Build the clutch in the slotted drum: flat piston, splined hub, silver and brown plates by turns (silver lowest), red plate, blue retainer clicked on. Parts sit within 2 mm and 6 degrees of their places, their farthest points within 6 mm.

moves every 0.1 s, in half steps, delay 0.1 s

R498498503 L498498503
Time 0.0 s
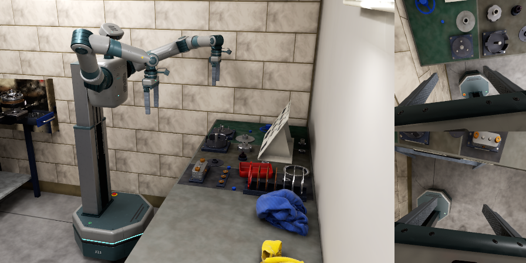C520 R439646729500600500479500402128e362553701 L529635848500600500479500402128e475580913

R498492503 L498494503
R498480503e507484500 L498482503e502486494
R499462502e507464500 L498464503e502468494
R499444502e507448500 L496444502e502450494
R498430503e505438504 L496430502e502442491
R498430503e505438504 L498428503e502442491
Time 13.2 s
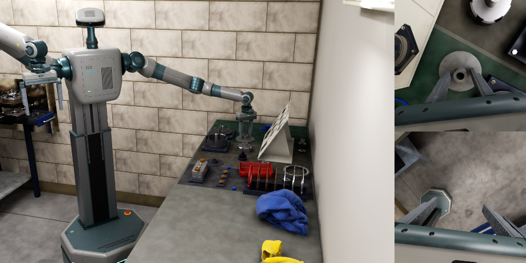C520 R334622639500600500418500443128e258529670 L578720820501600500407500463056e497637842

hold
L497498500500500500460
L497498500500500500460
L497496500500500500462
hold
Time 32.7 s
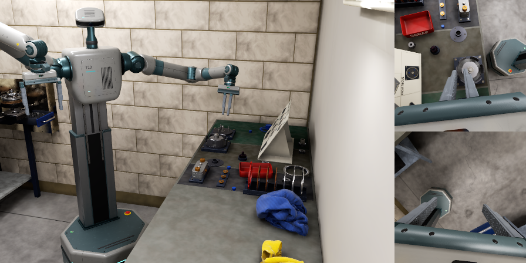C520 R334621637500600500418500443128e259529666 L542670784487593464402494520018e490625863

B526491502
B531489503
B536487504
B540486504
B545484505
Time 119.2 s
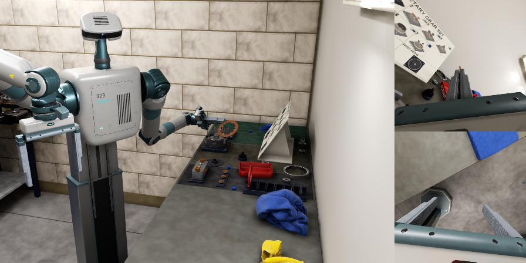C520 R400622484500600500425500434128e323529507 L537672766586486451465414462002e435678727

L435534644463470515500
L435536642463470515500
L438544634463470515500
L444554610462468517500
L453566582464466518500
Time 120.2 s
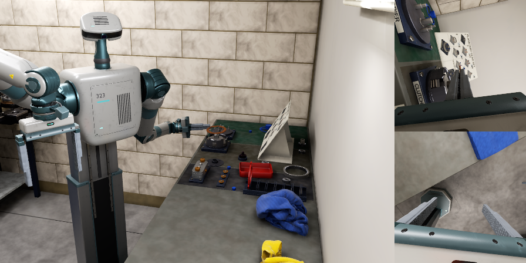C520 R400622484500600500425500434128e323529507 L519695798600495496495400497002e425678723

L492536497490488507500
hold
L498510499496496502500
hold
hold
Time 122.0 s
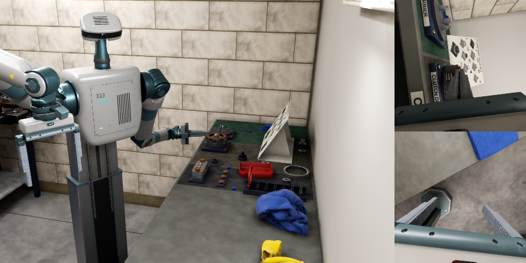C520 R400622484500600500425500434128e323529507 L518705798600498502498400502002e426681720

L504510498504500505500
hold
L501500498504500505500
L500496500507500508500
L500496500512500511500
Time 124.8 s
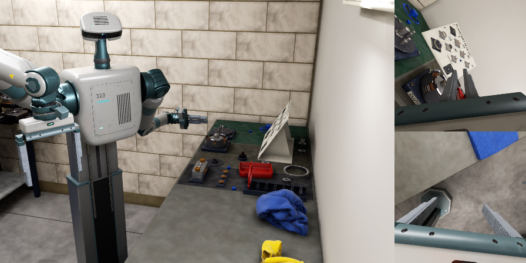C520 R400622485500600500425500434128e323529507 L517680794596497472487406467017e426669733

L554468383537534488500e507516485
L554470380537534488500
L554470380535534487500
L552472382537536485500
L552472382537536485500
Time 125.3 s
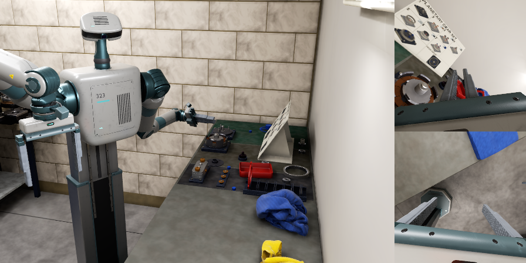C520 R400622484500600500425500434128e323529507 L527674771587499451470419450017e428673730

L552472382535536487500
L551474380535536487500
L550474382535536487500
L548474381534538485500
L545474381534538485500
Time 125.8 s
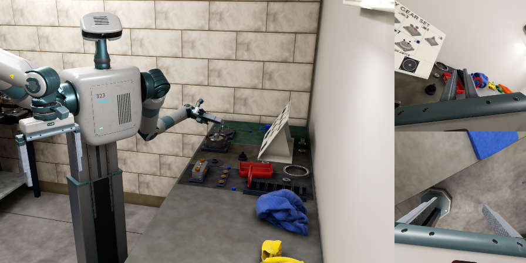C520 R400622484500600500425500434128e323529507 L538669747572506431450436442017e434675730

L544476380531538486500
L544476380531540486500
L542478379530540487500
L541478380528542486500
L541478380528542486500
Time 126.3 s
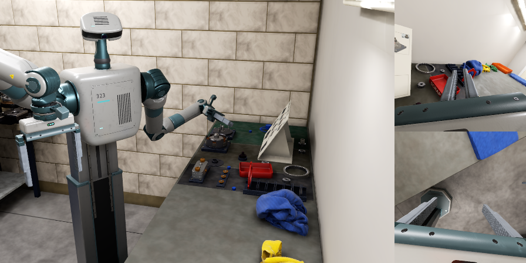C520 R400622484500600500425500434128e323529507 L546664723553516417429455446017e445674733

L540478382528542486500
L540478382528542486500
L537480382527542485500
L537480382527542485500
L538480383525542487500
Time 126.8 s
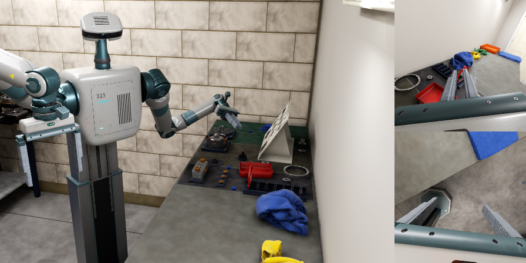C520 R401622484500600500425500434128e323529507 L555660699530529409412471462017e462671736

L537480385527542488500
L537480385525542487500
L538480388527542485500
L535486391527540485500
L532498399528540486500
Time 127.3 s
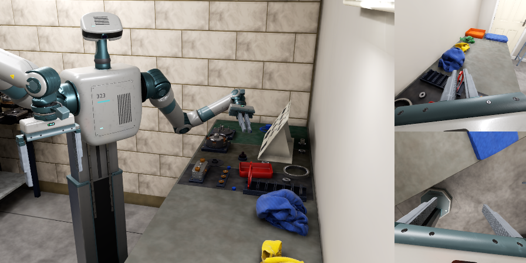C520 R401622484500600500425500434128e323529507 L562657676506543410402485486017e484664737

L521524413529540485500
L512550428529538485500
L501576446528536483500
L495592461527534485500
L489590474522528487500
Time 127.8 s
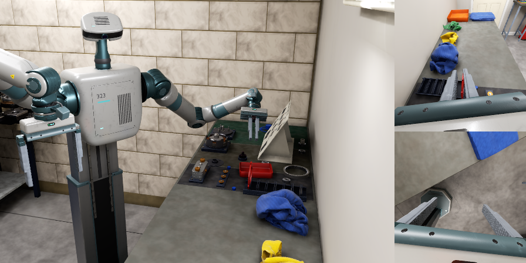C520 R401622484500600500425500434128e323529507 L566665660489560421401495511017e499657735

L489580482520524487500
L490560487514516491500
L493542492512512494500
L495524496
hold
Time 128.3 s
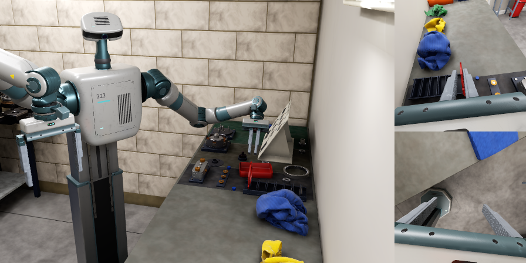C520 R401622484500600500425500434128e323529507 L565679656482570431403499524017e502656734

hold
hold
L497498500
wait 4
L494496501
hold
hold
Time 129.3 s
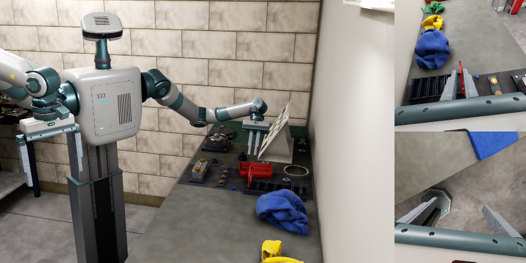C520 R401622484500600500425500434128e323529507 L564680656482571432403500525017e501656734

hold
hold
L496510489
L493522477
L491530468
L491532466
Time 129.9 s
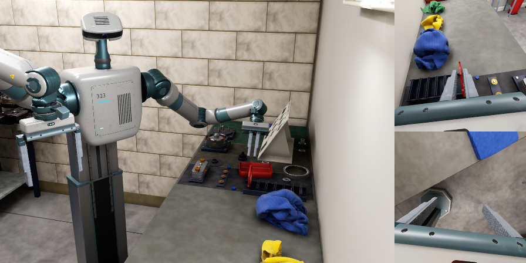C520 R401622484500600500425500434128e323529507 L564682654482571432403499525017e501658733

L492526471
L491520478
L494512488
hold
hold
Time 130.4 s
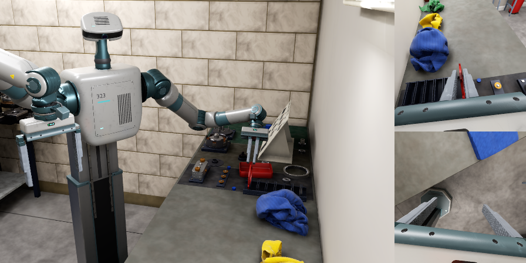C520 R401622484500600500425500434128e323529507 L563687649482571432403499525017e501660731

hold
L497498500498500499483
hold
hold
hold
L497498500500500500500
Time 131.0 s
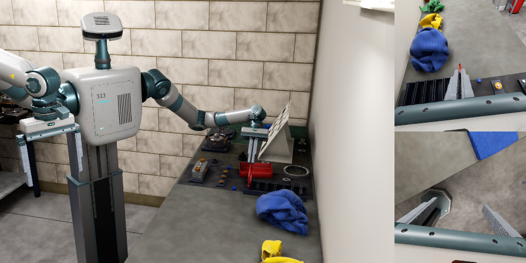C520 R401622484500600500425500434128e323529507 L563687649482571431403500525006e500660731

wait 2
L497472500
L497442500
L498400496497498500500
L496372492496496502500
L492360474488488506500e527468508
L488360456480478510500
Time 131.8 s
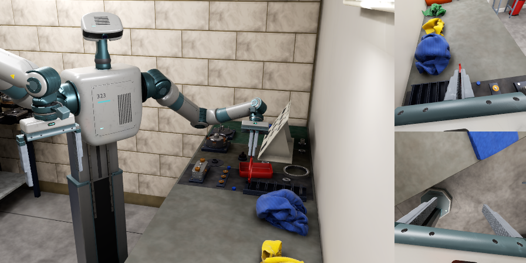C520 R401622485500600500425500434128e323529507 L563672649483570430403500524006e505655733

L484374442475470513500
L482390444471466515500
L481412463468464516500
L479434491468462516500
L475458533468462516500
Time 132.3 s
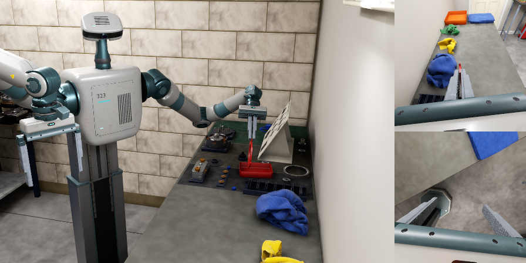C520 R401622484500600500425500434128e323529507 L560650639493556417400493503006e501659731

L471480571469460514500
L471498604471460515500
L470512625472458514500
L469520637472460514500
L469524643472460514500
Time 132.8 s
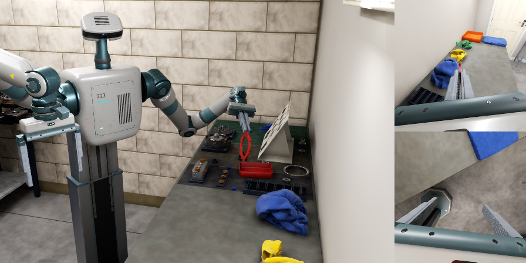C520 R401622485500600500425500434128e323529507 L555648655513538408404481478006e476672731

L471524644472460514500
L470524645472458514500
L470524645473458512500
L470526648475458513500
L470524648472460514500
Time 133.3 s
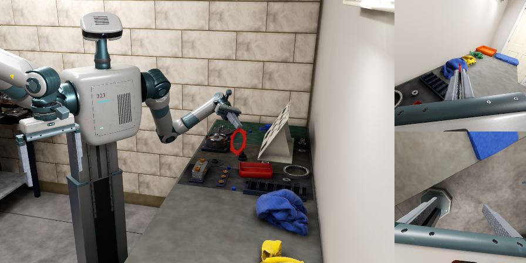C520 R401622484500600500425500434128e323529507 L550653683536524410416466457006e451678728

L469526650472460514500
L467526649469460514500
L467528649469460514500
L466528650469462514500
L465530649468462513500
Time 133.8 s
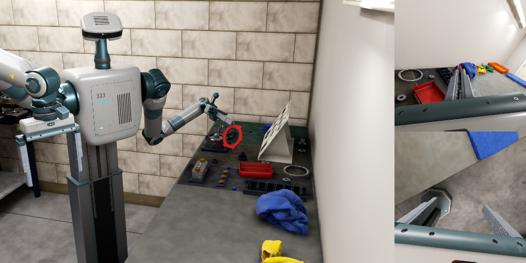C520 R401622484500600500425500434128e323529507 L544658713558512420434449445006e436679725

L465530649468464513500
L463532648465464513500
L463532648465464513500
L462532649462464514500
L462534649462466514500
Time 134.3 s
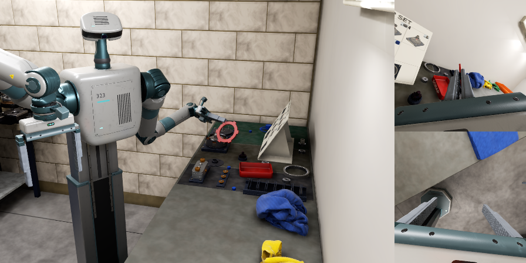C520 R400622484500600500425500434128e323529507 L537665742576502435454431444006e429677725

L460534648462466514500
L460534648460466513500
L460536648460466513500
L460536648460466513500
L459538647460466513500
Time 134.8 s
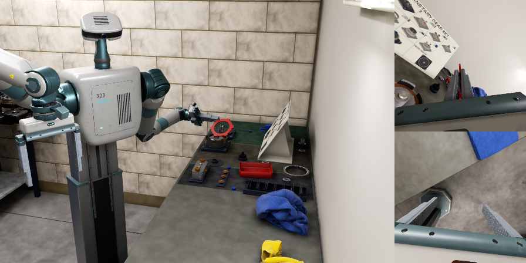C520 R400622485500600500425500434128e323529507 L529672771589495454473415456006e427673730

L460540638462466514500
L464548623462466514500
L469558594463466515500
L473568565463464515500
L480578533466466515500
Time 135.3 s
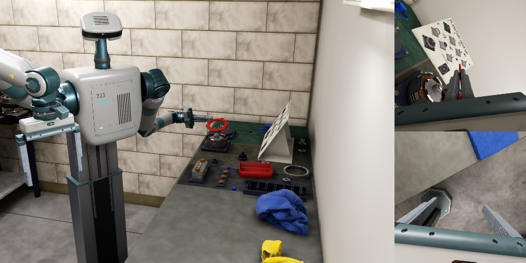C520 R400622485500600500425500434128e323529507 L522681796597496477490404474006e427671732

L483580509469468514500
L487572498474472511500
L489560494478476509500
L491546496484482505500
L495532496488488503500
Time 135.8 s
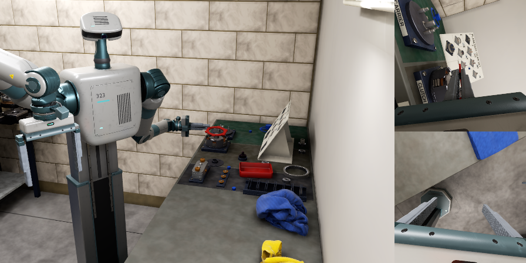C520 R400622484500600500425500434128e323529507 L519696798600503498503400492006e421678722

L497518498
hold
hold
hold
hold
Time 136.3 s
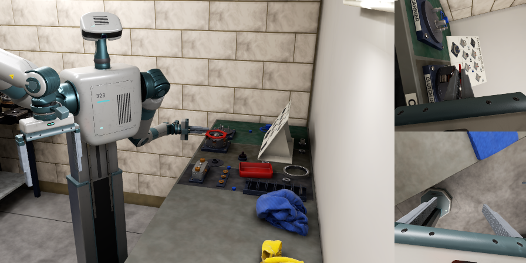C520 R400622485500600500425500434128e323529507 L518699798600504502504400496006e420679720

hold
hold
L501498498
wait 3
L502510501500500500500
L502522501502498501500
L502528501503498502500
L502526501
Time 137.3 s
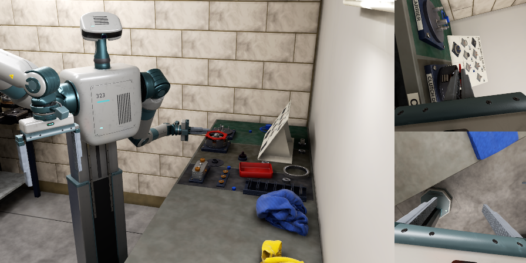C520 R400622485500600500425500434128e323529507 L518702798600505503506400494006e421679719

hold
hold
hold
hold
L499500502500500500510
L499500502500500500505
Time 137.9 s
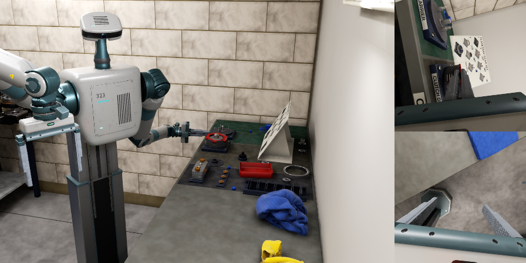C520 R400622485500600500425500434128e323529507 L519704798600506503506400494006e422680719

hold
L500500500
L498498503
L483496515
L470486530500500500504
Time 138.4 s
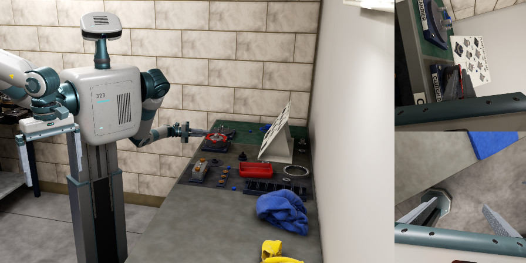C520 R400622484500600500425500434128e323529507 L518704798600506503507400494011e422679720

L463450535
L469414531502500501506
L492386514508502503500
L522384494517502508508
L563412467528502513500
